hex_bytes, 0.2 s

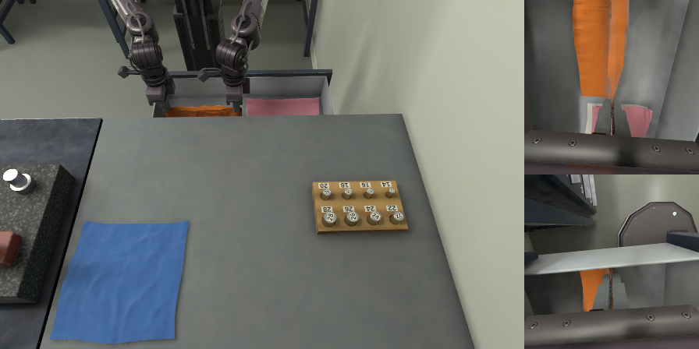R -301 786 685, -1 100 0, -2 0 100, 2. L -77 785 688, 0 100 1, -1 -1 100, 2. Base. Camera 1626, 1 87 49, 100 -1 0

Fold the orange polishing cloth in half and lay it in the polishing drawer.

7FA87686F800800800FF480687287E800800800FDE800800800
